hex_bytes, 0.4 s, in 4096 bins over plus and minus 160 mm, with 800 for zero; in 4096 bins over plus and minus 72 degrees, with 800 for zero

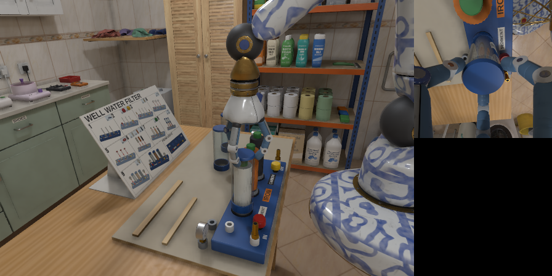R 74 295 552, 0 100 0, 50 0 -86, 54, tips 0 -35 146, 31 17 147, -30 18 147. Base. Camera 1308, -2 41 91, 100 4 0

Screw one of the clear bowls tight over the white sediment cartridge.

8037FB806808801D3EBE580087D7DF7607AB7C488F7B17C5800800800
